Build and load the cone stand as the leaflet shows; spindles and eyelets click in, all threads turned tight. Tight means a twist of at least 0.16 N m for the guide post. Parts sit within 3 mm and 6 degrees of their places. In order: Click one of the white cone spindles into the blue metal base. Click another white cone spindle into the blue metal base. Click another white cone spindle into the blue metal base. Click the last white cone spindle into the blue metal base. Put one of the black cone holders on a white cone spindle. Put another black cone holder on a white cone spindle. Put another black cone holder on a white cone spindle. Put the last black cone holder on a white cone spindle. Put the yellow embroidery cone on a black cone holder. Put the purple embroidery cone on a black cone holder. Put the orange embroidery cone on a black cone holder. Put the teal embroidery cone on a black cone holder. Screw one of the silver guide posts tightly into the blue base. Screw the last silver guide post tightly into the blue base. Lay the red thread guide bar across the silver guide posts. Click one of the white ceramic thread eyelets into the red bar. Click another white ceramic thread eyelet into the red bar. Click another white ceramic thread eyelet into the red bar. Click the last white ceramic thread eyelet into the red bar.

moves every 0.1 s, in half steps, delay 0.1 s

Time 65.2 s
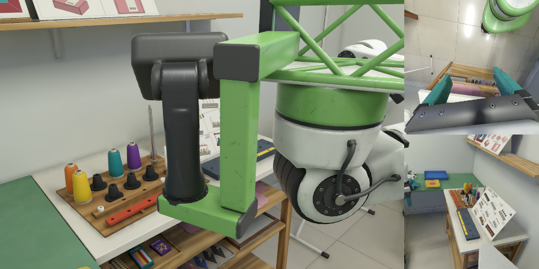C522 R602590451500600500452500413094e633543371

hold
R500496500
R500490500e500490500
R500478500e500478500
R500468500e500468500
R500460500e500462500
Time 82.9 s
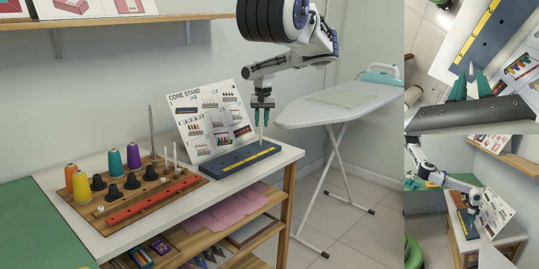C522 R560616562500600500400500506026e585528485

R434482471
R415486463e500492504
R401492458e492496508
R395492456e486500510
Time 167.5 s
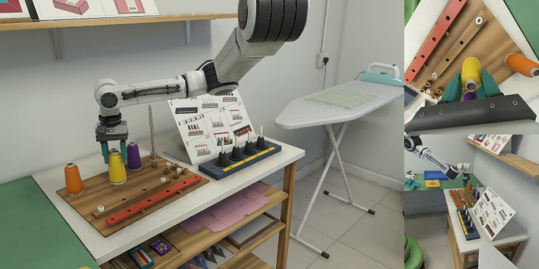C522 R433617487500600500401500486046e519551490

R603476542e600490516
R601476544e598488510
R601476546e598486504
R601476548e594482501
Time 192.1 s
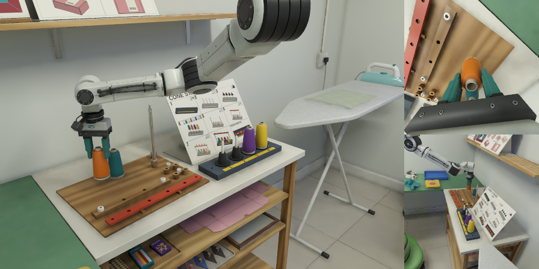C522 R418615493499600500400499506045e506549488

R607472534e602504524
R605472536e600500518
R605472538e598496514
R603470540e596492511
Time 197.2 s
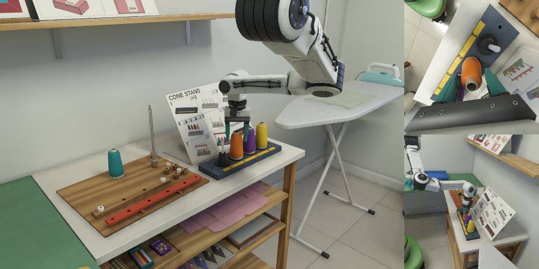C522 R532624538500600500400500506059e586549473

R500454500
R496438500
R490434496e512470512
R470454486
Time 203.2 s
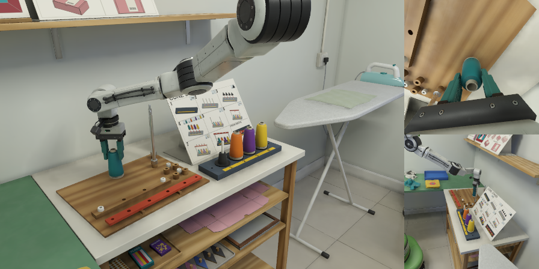C522 R418629514500600500400500506045e494549483

R512466498
R530462494
R548470487
R574474483e592514525
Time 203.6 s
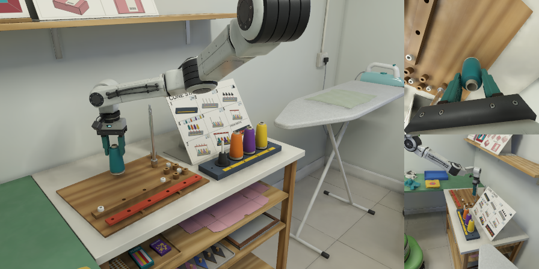C522 R422623514500600500400500506045e504549487

R592472481e608516520
R606470480e616518514
R608470482e614516506
R608468492e610508500
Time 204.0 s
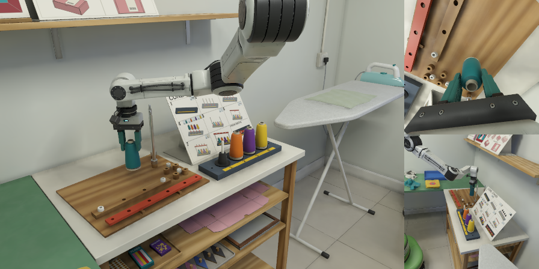C522 R438618510500600500400500506045e521552490

R608466502e604502496
R608464514e600494494
R606462522e594488495
R602462530e588482493
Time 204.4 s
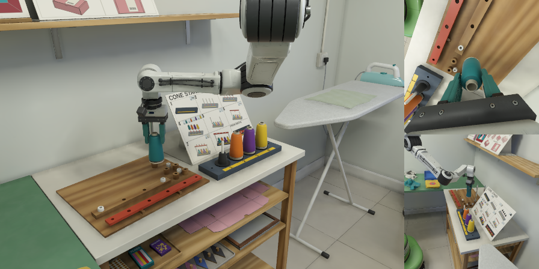C522 R460611511500600501400499506045e543553490

R601462538e582478493
R599460542e578476491
R599462542e574474489
R601464538e574474483
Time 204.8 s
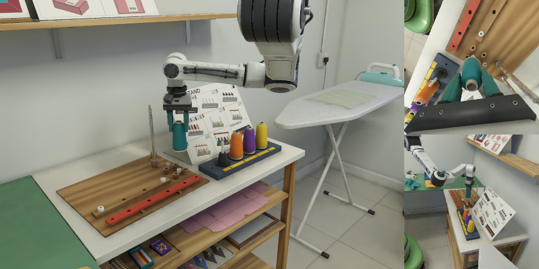C522 R481603518500600500400500506045e561549488

R603468534e572476477
R602474524e572480471
R598482514e567486467
R586494505e559492465
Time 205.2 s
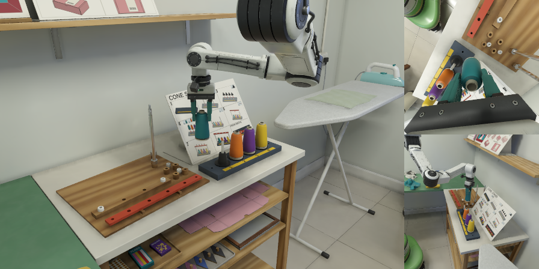C522 R502597526500600500400500506045e576544483

R568502497e545498467
R544506495e530500476
R526506498
R512504500
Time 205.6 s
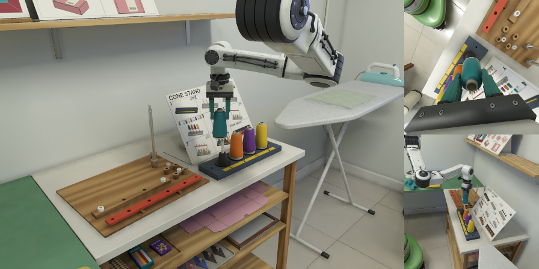C522 R516597526500600500400500506045e587543477

R506502500
hold
R502500498
hold
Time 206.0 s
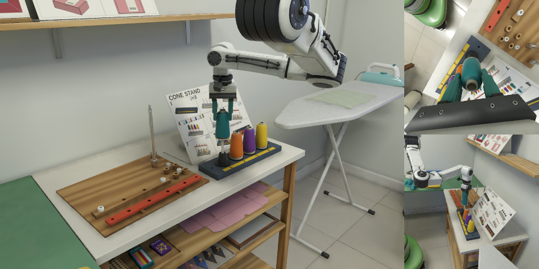C522 R518597526500600500400500506045e588544476

hold
R500498500
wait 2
R500514500
R500530502
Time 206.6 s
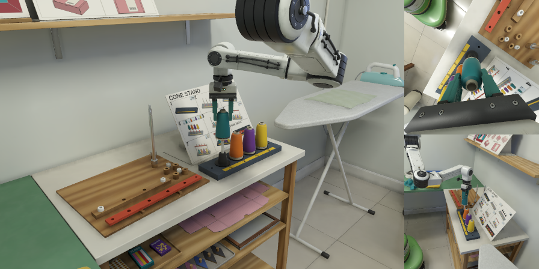C522 R518598526500600500400500506045e588544476

R500550500
R500560500
R500568500e492528488
R500570500e490524490
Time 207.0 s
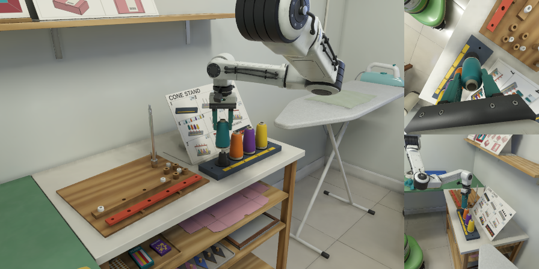C522 R518609526500600500400500506045e586548474

R500562500e490522492
R500548500
R500538500
R500528500
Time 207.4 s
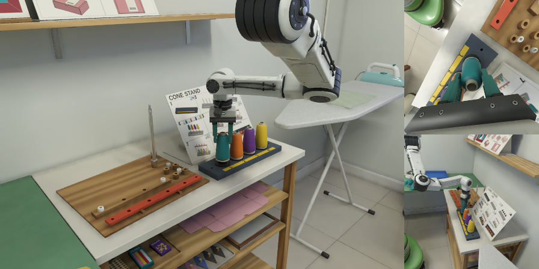C522 R518622526500600500400500506045e584554472

R500516498
hold
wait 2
R500498500500500500514
hold
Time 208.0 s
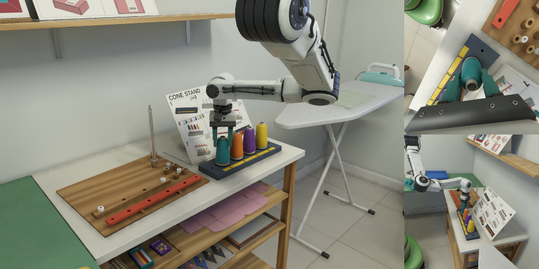C522 R518624526500600500400500506045e583555471

hold
hold
R500500500
hold
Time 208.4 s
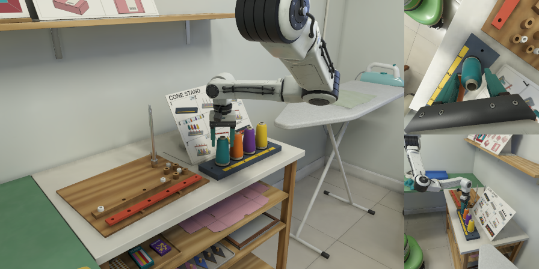C522 R518624526500600500400500506059e583555471

R500488500
R500468500
R500446500500500500471
R498430500e512470514
R486428502500496500500e504466522
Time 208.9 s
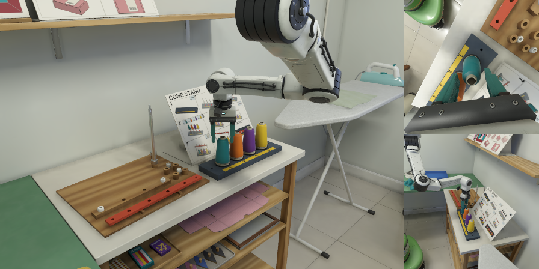C522 R518616526500600500400500506059e585551473

R468436502500490500500e490470530
R454446503500482500500e479472536
R446448505500472500500
R442448505498464500500
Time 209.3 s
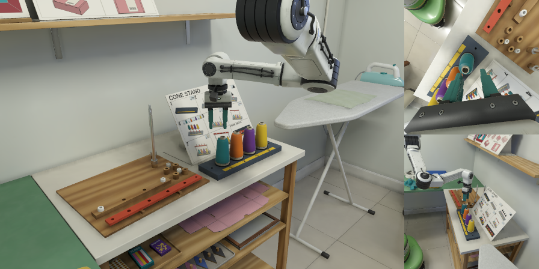C522 R511603526500600500400500497031e582545480

R440450507498462500500
R440452509500462500500
R438454511500462500500
R436456515500462500500e451460543
